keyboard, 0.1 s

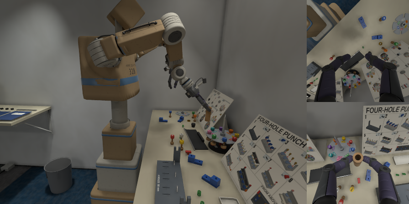R 286 239 795, 67 73 -15, -21 -1 -98, 21, tips 0 -19 146, 0 19 147. L 150 193 1189, 0 100 -1, 63 0 78, 36, tips 0 27 146, 0 -27 146. Base. Camera 1291, 0 26 97, 100 -1 0

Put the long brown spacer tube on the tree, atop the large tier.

R> d23 r5 w16 q4 x14 L> x1
